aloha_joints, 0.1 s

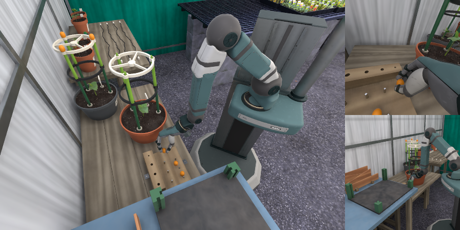R joints 51 42 137 -44 44, 378 -332 74, 49 6 -87, 10 -99 -1, 13, tips 15 31 124, 24 57 126, 6 62 125. Torso joints 511. Base. Camera 756 -117 813, -61 -28 -74, -42 91 1
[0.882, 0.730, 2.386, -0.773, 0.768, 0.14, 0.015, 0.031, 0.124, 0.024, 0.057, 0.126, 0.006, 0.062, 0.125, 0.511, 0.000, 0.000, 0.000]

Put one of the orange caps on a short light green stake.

[0.860, 0.563, 2.423, -0.644, 0.765, 0.00, 0.016, 0.045, 0.120, 0.023, 0.050, 0.123, 0.006, 0.055, 0.123, 0.511, 0.000, 0.000, 0.000]
